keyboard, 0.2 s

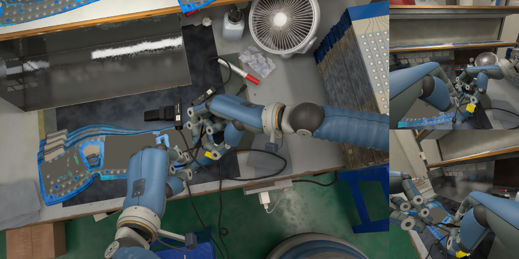R 17 978 199, -53 74 -42, -61 1 80, 10, tips 30 50 176, 32 102 178, 11 70 116, -19 65 105. L -25 901 124, 44 86 26, 30 14 -94, 0, tips 27 -58 200, 31 -84 201, 11 -72 101, -19 -69 89. Camera 1066, 0 97 23, 100 0 0

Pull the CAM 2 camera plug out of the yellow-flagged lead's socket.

R> a1 s1 middle 0 0 3
